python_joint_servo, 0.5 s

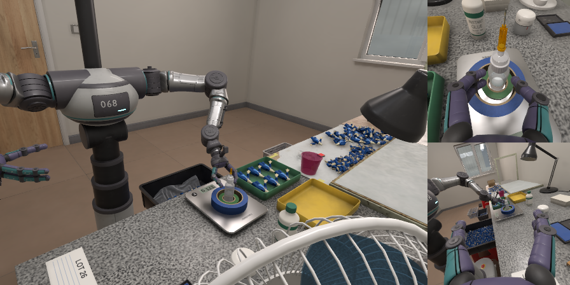R joints 133 61 15 88 30 -75 -25, 347 -225 1001, 16 98 -7, 97 -17 -14, 83, tips 0 -50 96, 8 49 97, -8 49 97. L joints 96 56 47 108 -2 30 14, 432 205 826, 79 -23 -57, -29 -96 -1, 31, tips 0 22 96, 8 -21 97, -8 -21 96. Torso joints 279. Camera 879 -267 1244, -68 62 -40, 66 75 5
right.servo_j([2.317, 1.069, 0.261, 1.533, 0.517, -1.305, -0.431])
right.gripper.move(0.083)
right.move_thumb(0.000, -0.050, 0.096)
right.move_index(0.008, 0.049, 0.097)
right.move_middle(-0.008, 0.049, 0.097)
left.servo_j([1.680, 0.970, 0.824, 1.880, -0.035, 0.529, 0.248])
left.gripper.move(0.031)
left.move_thumb(0.000, 0.022, 0.096)
left.move_index(0.008, -0.021, 0.097)
left.move_middle(-0.008, -0.021, 0.096)
torso.move(0.279)

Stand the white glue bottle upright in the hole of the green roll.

right.servo_j([2.325, 1.070, 0.259, 1.535, 0.516, -1.304, -0.426])
left.servo_j([2.221, 1.010, 0.452, 2.132, 0.561, 0.505, -0.128])
left.gripper.move(0.073)
left.move_thumb(0.000, 0.044, 0.096)
left.move_index(0.008, -0.043, 0.097)
left.move_middle(-0.008, -0.043, 0.097)
torso.move(0.278)
